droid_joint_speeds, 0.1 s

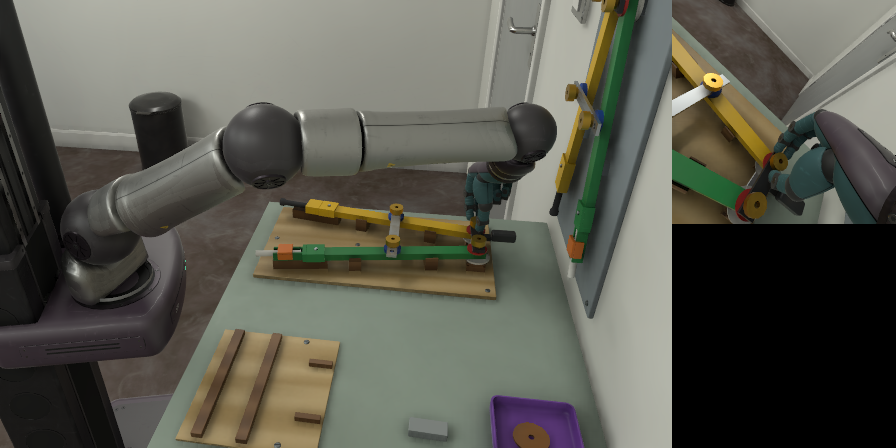R joints 29 58 50 49 -4 79 -82, 667 13 64, 0 0 -100, 10 99 0, 21, tips 15 28 125, 24 64 125, 7 63 126, -10 40 66, -21 39 59. Torso joints 492. Base. Camera 334 -785 593, 9 83 -54, 99 -12 -1

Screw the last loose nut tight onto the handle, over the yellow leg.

[0.00, -0.01, 0.00, 0.02, -0.01, -0.03, -0.01, 0.96, 0.000, 0.000, 0.000, 0.000, -0.014, 0.001, 0.000, 0.018, -0.002, 0.000, 0.000, 0.000, 0.000, 0.000, 0.000, -0.001, 0.000, 0.000, 0.00]
